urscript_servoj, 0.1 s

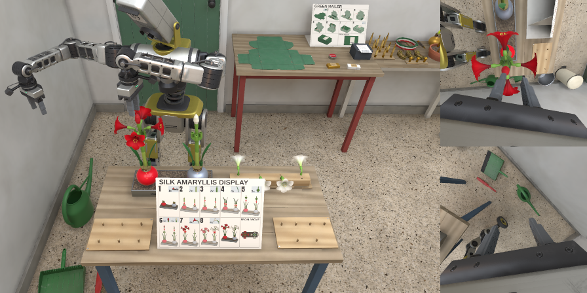R joints 110 122 -103 105 -99 97 11, 191 -585 269, 0 0 -100, -45 -89 0, 64. L joints 111 6 -81 89 108 -101 -12, 374 -44 463, 6 1 -100, 99 -13 5, 32. Torso joints 466. Base. Camera 1368 377 1254, -73 -7 -68, -12 99 3
servoj([1.9233, 2.1206, -1.7984, 1.8280, -1.7269, 1.6884, 0.1871]) # right
rq_move(107) # right
servoj([1.9410, 0.1023, -1.4157, 1.5471, 1.8830, -1.7699, -0.2068]) # left
rq_move(182) # left
set_torso([0.466])
set_base([0.000, 0.000, 0.0000])

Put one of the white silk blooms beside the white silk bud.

servoj([1.8768, 0.2830, -1.3851, 1.6737, 1.8196, -1.7739, -0.5531]) # left
